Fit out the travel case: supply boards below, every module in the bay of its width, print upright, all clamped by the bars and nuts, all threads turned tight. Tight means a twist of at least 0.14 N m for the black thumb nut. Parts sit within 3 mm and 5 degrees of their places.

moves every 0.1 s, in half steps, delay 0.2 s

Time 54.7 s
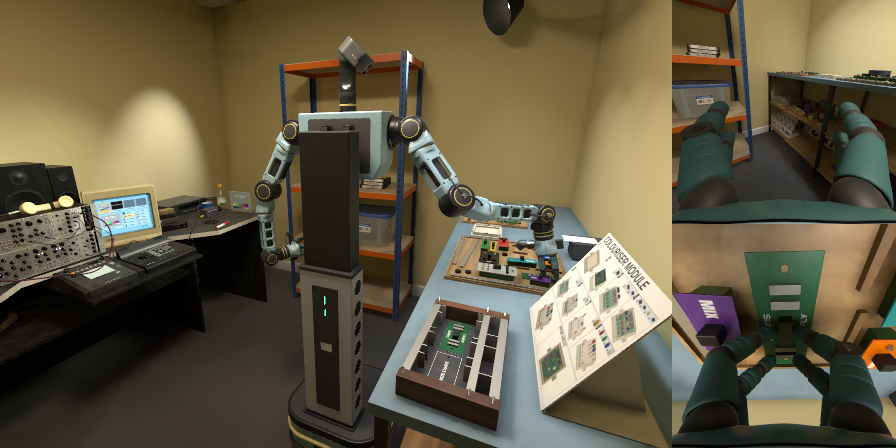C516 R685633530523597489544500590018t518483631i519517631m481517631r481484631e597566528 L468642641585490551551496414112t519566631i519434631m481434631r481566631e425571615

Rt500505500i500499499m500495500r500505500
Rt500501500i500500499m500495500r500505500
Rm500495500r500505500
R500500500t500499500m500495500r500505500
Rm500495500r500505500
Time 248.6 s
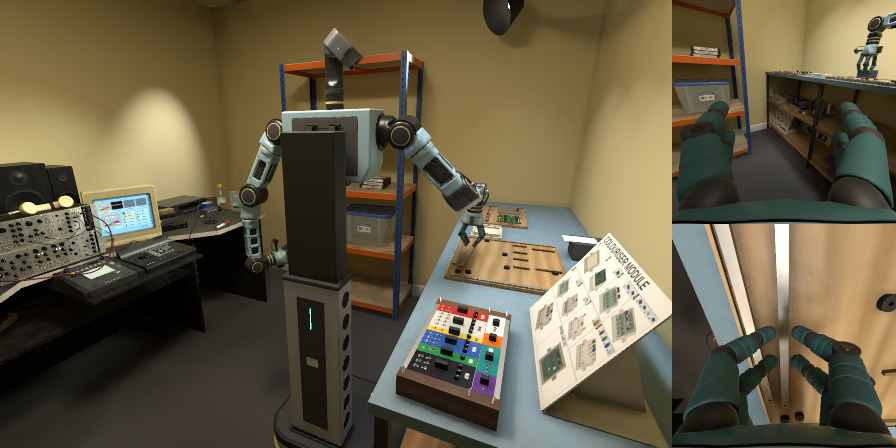C516 R640627596499600500586501448015t519484631i519516631m481516631r481484631e601561532 L456642620585491552552496415112t519566631i519434631m481434631r481566631e414571593

hold
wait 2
R497498497
R496498495
hold
hold
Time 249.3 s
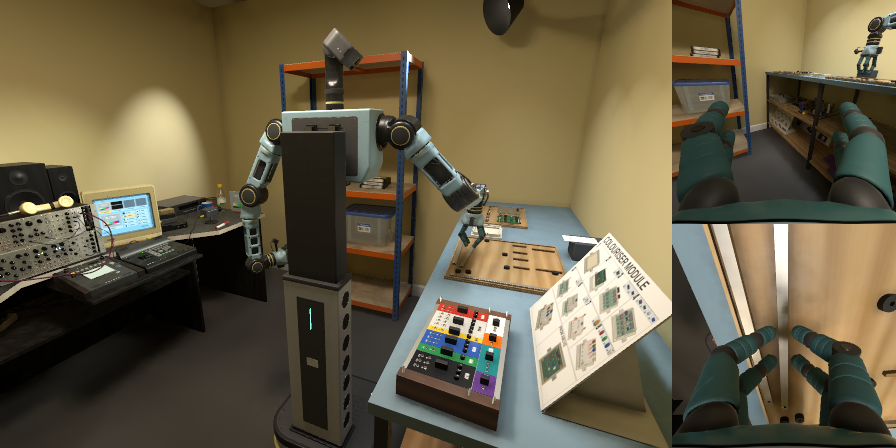C516 R640627596500600500586500448015t519484631i519516631m481516631r481484631e601561531 L456642620585490552552496415112t519566631i519434631m481434631r481566631e414571593

hold
R498512501
R498524501498500501500
R496534501
R496534501
R498532499
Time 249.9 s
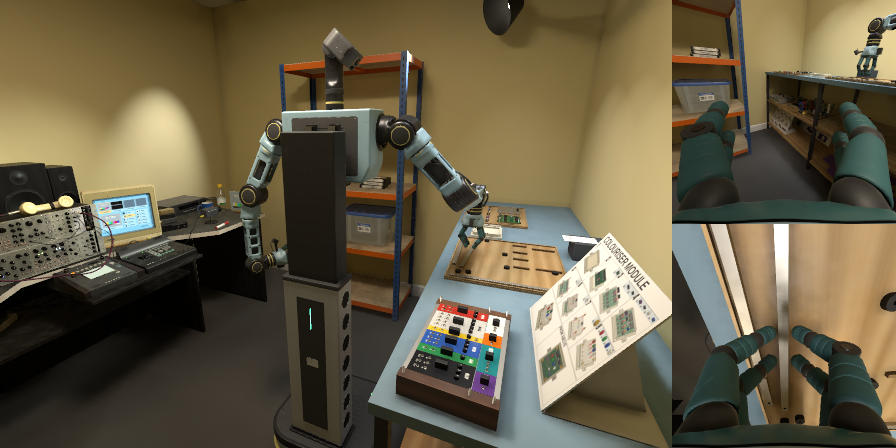C516 R640630596499600500586500448015t519484631i519516631m481516631r481484631e600562532 L456642619585490552552496415112t519566631i519434631m481434631r481566631e414571593

R498526499
R499516498
hold
hold
Ri500501500
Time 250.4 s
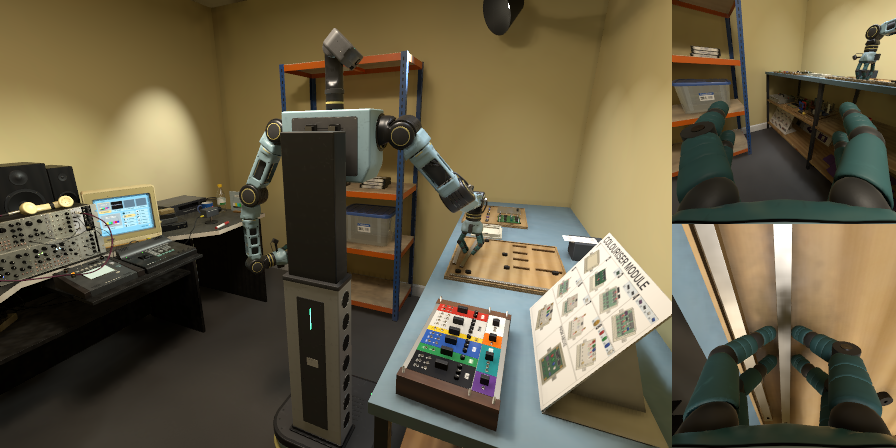C516 R640635596499600499586500448015t519484631i519515631m481516631r481484631e599563534 L456642619585490552552496415112t519566631i519434631m481434631r481566631e414571593

Rt500499500
hold
Rt500504500i500496500m500495500r500504500
hold
Ri500496500m500495500r500504500
Ri500501500m500500499r500499500
Rt500509496i500486494m500484493r500514494
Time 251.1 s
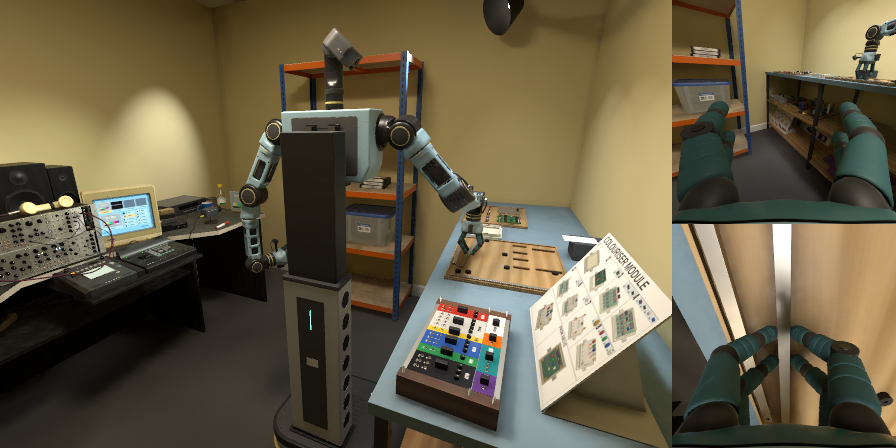C516 R640635596500600499586500448011t519487631i519514631m481514631r481486631e599563534 L456642619585490552552496415112t519566631i519434631m481434631r481566631e414571593

Rt500519491i500472485m500471484r500528485
Rt500525485i500463475m500463475r500536476
Rt500524486i500465476m500464476
R499502498t500519489i500469480m500469480r500529481
R499502498r500526482
R499496498t500517490i500473481m500471480r500527481
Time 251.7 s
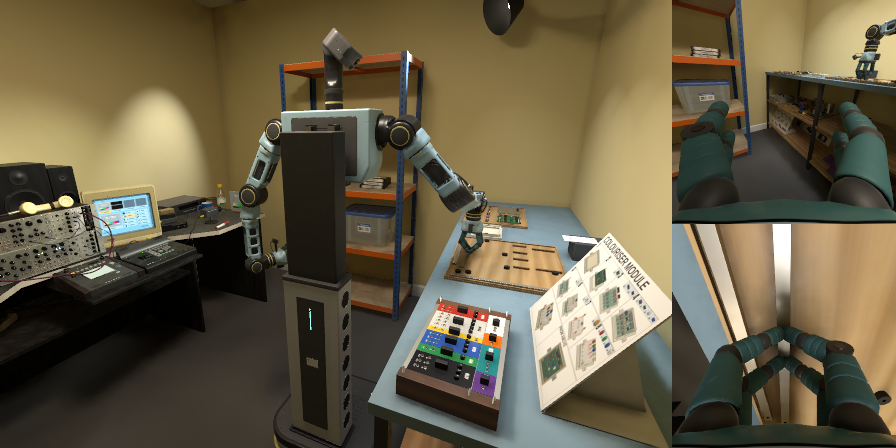C516 R640635596500600500586500448000t519493628i519506628m481506628r481494628e599562534 L456642619585490552552496415112t519566631i519434631m481434631r481566631e414571593

R499490498
R499482498
R498474499
R498468492
R502468483
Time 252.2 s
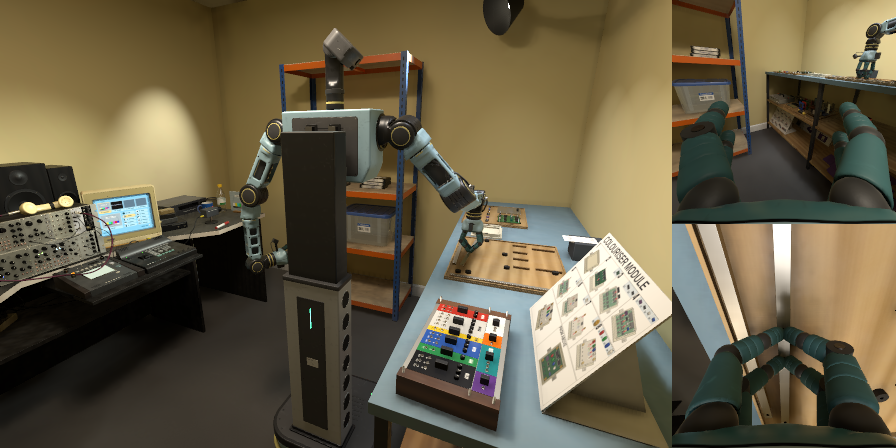C516 R640632596500600500586500448000t519493628i519506628m481507629r481494628e600562533 L456642620585491552552496415112t519566631i519434631m481434631r481566631e414571593

R507470471500498500500
R510476462
R513484449
R518490435500498500500
R519494426500496500500
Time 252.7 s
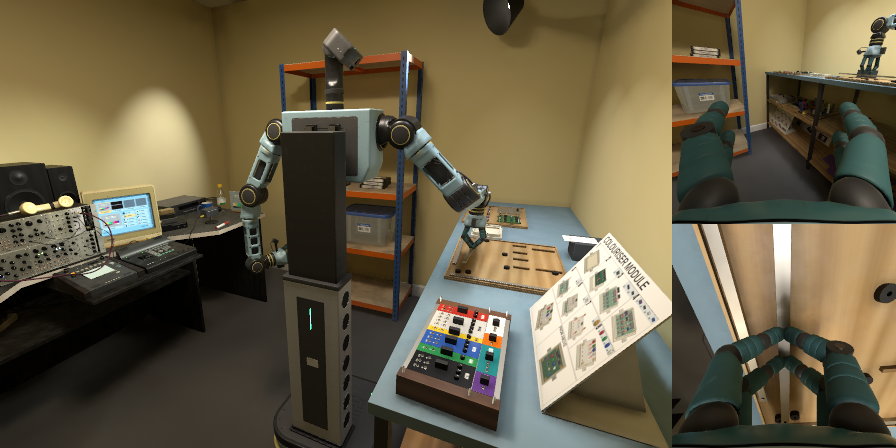C516 R642627590500600500586500449000t519493628i519506628m481507629r481494628e601560526 L456642620585490552552496415112t519566631i519434631m481434631r481566631e414571593

R520496422
R520498420498496501500i500472480m500470479r500528480e505474443
R522498419
R522498419500496500500
R522498419
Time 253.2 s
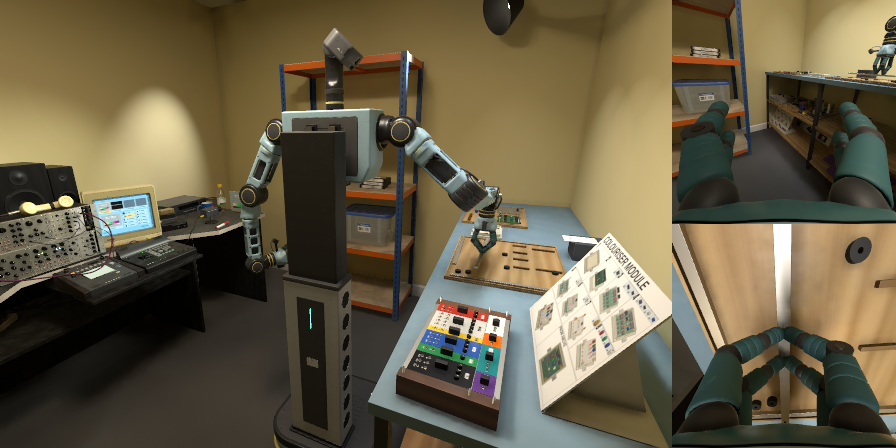C516 R647627572500600499587500451000t519493628i519506629m481507629r481494628e601556514 L456642619585490552552496415112t519566631i519434631m481434631r481566631e414571593

R522498419500496500500
R522498419
R522498419
R522498421498498499500
R522498421498496499500
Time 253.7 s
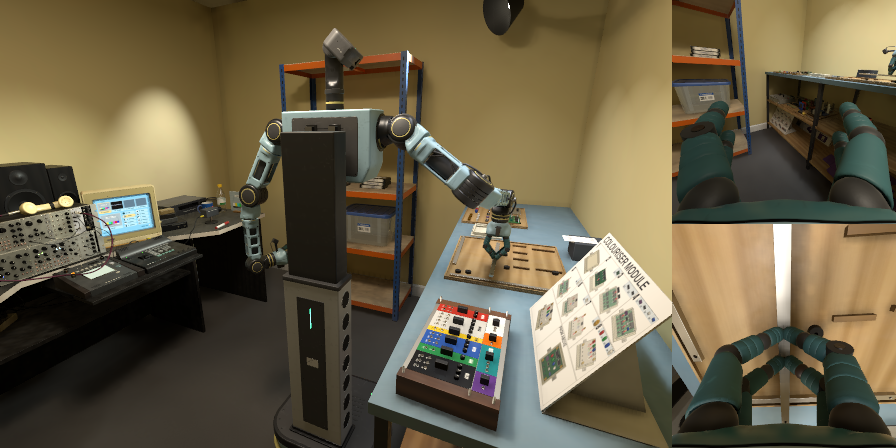C516 R651627557499600500588501453000t519493628i519507629m481507629r481494628e600551504 L456642619585490552552496415112t519566631i519434631m481434631r481566631e414571593

R520498422
R520500420500496500500
R520500422
R519502426
R518504435498498501500
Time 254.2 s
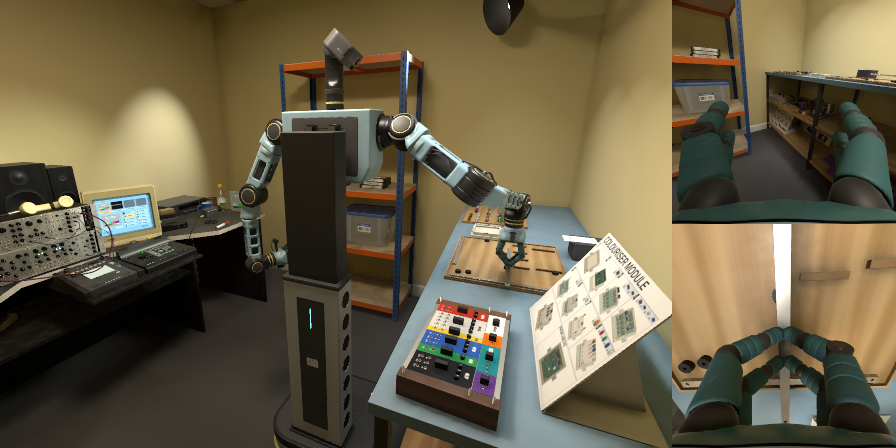C516 R656627540500600500590500455000t518493628i519507629m481507629r481494629e597548497 L456642619585490552552496415112t519566631i519434631m481434631r481566631e414571593

R514506446
R511510458
R508514469499498498500
R503518481
R501516489
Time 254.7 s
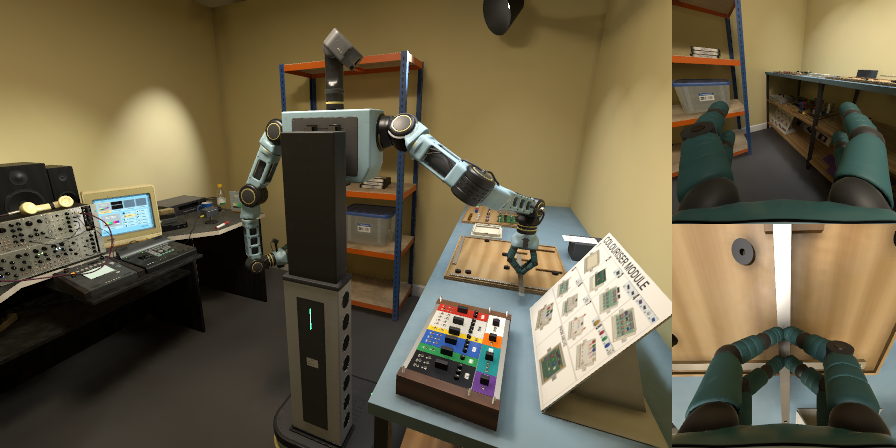C516 R659629528499600500590500456000t518493628i519507629m481507629r481493629e596548495 L456642619585490552552496415112t519566631i519434631m481434631r481566631e414571593

R499510496
hold
hold
hold
hold
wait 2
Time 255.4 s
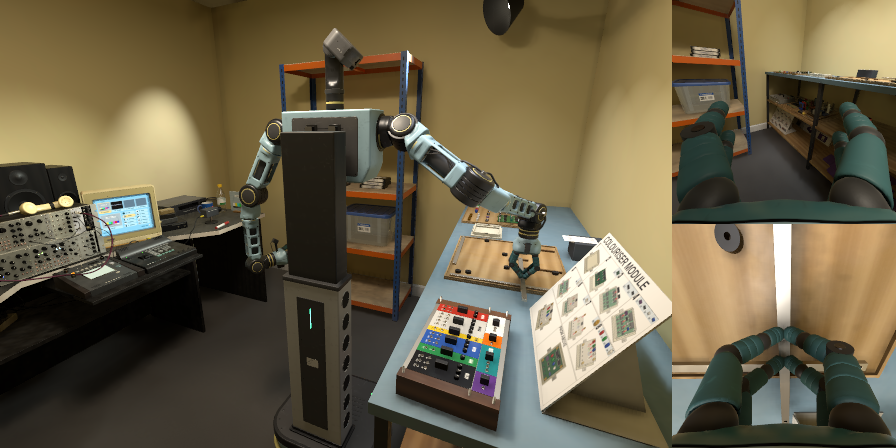C516 R659631527500600500590500457000t519493628i519507629m481507629r481493629e595548495 L456642619585490552552496415112t519566631i519434631m481434631r481566631e414571593

R497498503
hold
hold
R498498501
hold
hold
R498500501
hold
R498500501
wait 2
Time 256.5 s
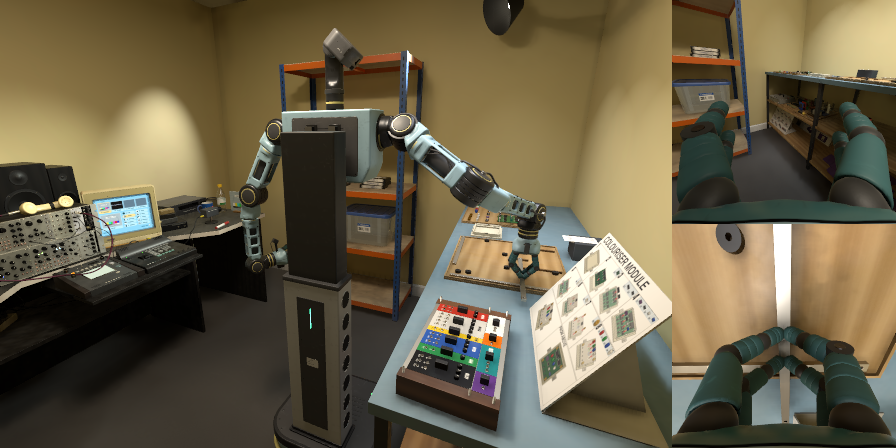C516 R659631527500600500590500457000t519493628i519507629m481507629r481493629e595549496 L456642619585490552552496415112t519566631i519434631m481434631r481566631e414571593

Rt500516491i500473482m500473481r500526482
Rt500507497i500486492m500485492r500514493
R500496500t500496502i500502500m500502500r500497501
R501494502t500491503i500509502m500508502r500491502
R505494511t500490503i500510502m500510502r500490502
R509496526t500494502m500508502r500492502
R518498543i500503501m500504501r500497501
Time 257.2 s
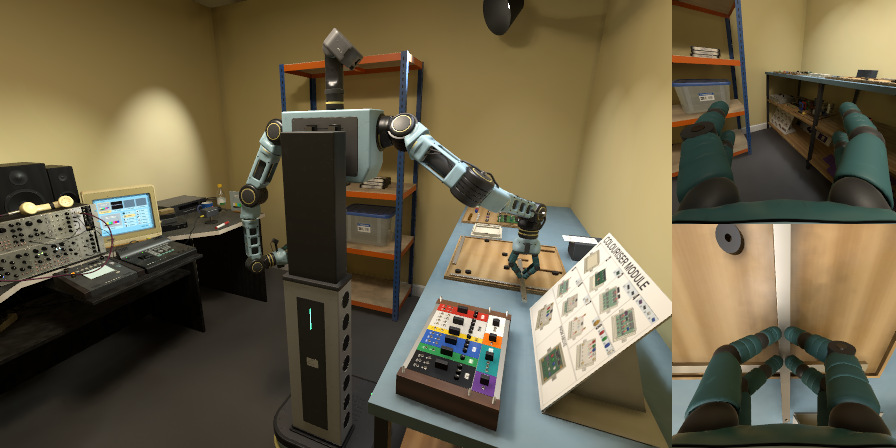C516 R660631528500600500590500457010t518486631i519512630m481512630r481488630e596548496 L456642619585490552552496415112t519566631i519434631m481434631r481566631e414571593

R524498558
R530498564
R528498565
R525496555
R518496543
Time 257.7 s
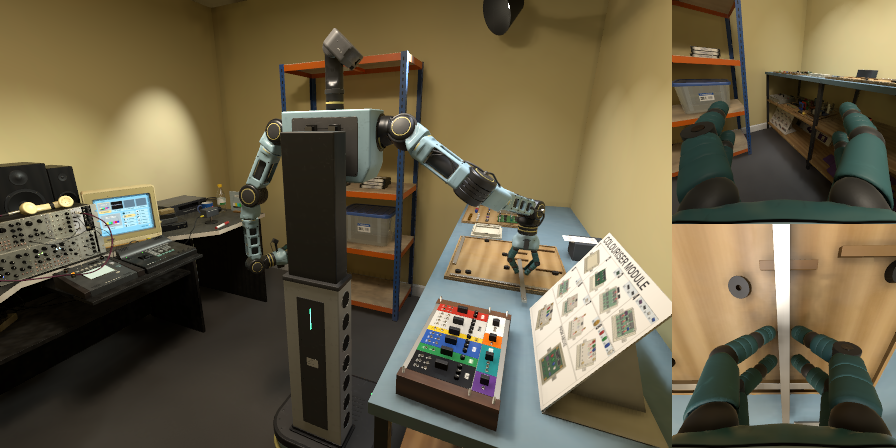C516 R665631540500600500590500457015t518484632i519516631m481516631r481484631e602550505 L456642619585491552552496415112t519566631i519434631m481434631r481566631e414571593

R511496526
hold
hold
hold
R495506497
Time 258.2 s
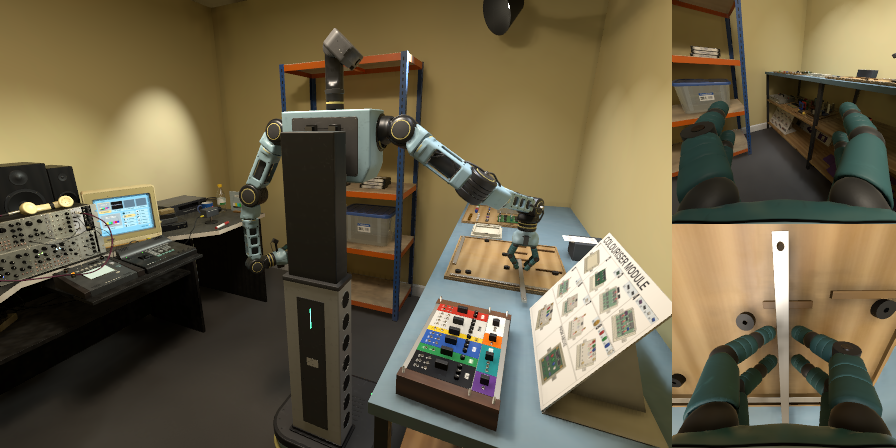C516 R668630545500600500590500457015t518484632i519516631m481516631r481484631e604551510 L456642619585490552552496415112t519566631i519434631m481434631r481566631e414571593

R493514496
R493520496
R495520497
hold
R498506501
hold
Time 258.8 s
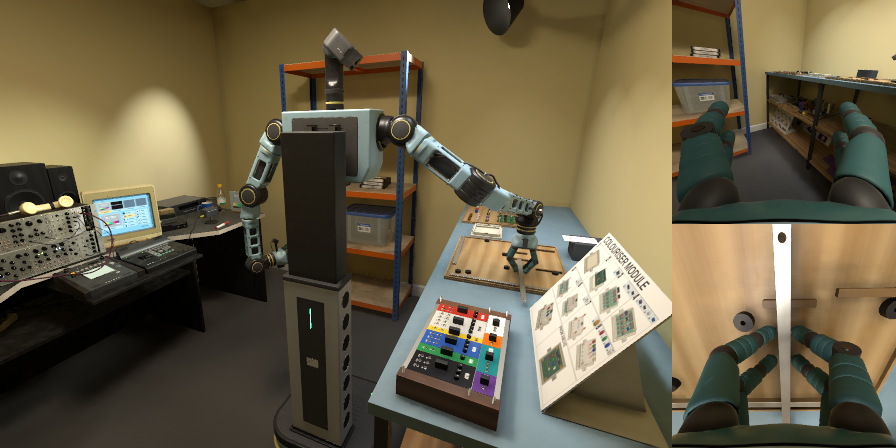C516 R667634544500600500590500457015t518484632i519516631m481516631r481484631e603552511 L456642619585490552552496415112t519566631i519434631m481434631r481566631e414571593

hold
hold
Rt500506500i500495500m500495500r500505500
hold
Rt500506500i500495500m500494500r500505500
Rt500506497i500493497m500492497r500507497
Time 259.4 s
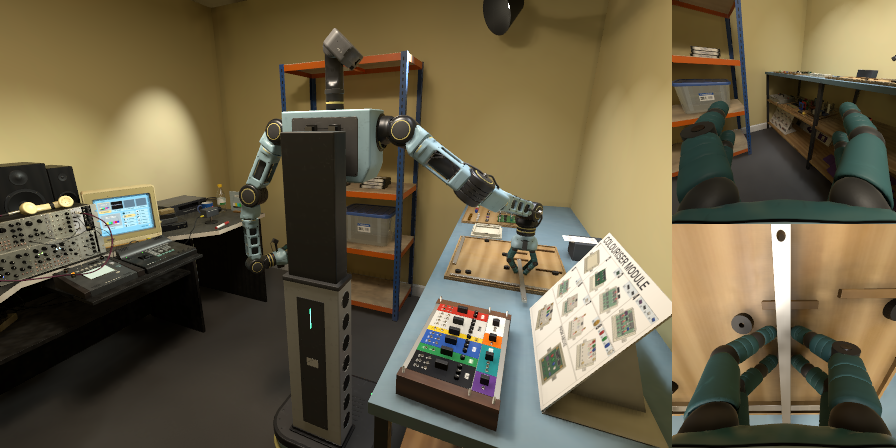C516 R667634544500600500590500457011t518487632i519514632m481514632r481487631e603552511 L456642619585490552552496415112t519566631i519434631m481434631r481566631e414571593

Rt500516492i500478489m500477488r500521489
Rt500524486i500466478m500465478r500532479
Rt500526485i500463475m500463475r500535476
R498494501
R498484499t500524486m500464475
